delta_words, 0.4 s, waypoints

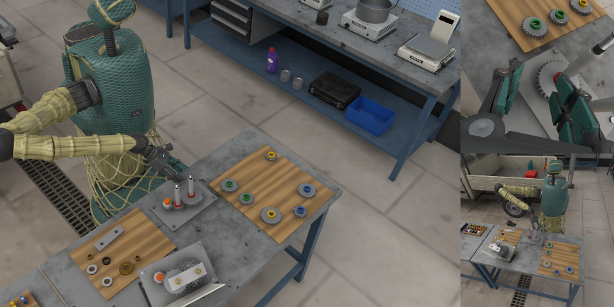R -150 1344 1160, 70 71 -4, -6 0 -100, 49. Base. Camera 1455, 3 72 69, 100 -5 0

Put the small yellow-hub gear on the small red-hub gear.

R right 122 down 3 away 83 cw 4
